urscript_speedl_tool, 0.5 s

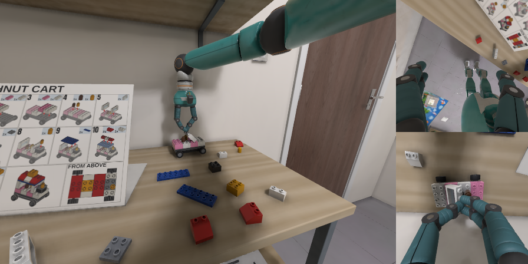R -50 130 533, 0 100 0, -93 0 -37, 0, tips 0 -4 144, 12 4 146, -12 3 146. L -405 -104 -7, 0 100 0, 69 0 72, 126, tips 0 75 145, 12 -74 147, -12 -74 147. Base. Head -46 15. Camera 237, 0 27 96, 100 0 0

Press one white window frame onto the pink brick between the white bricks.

speedl(in_tool([-0.003, 0.012, -0.046, 0.16, -0.02, 0.47]), a=5) # right
rq_move(129) # right
set_thumb([0.000, -0.080, 0.008]) # right
set_index([0.000, 0.073, 0.006]) # right
set_middle([0.000, 0.085, 0.005]) # right
speedl(in_tool([0.000, 0.000, 0.000, 0.00, 0.00, 0.00]), a=5) # left
rq_move(0) # left
set_thumb([0.000, 0.000, 0.000]) # left
set_index([0.000, 0.000, 0.000]) # left
set_middle([0.000, 0.000, 0.000]) # left
set_base([0.000, 0.000, 0.000])
set_head([0.00, 0.00])
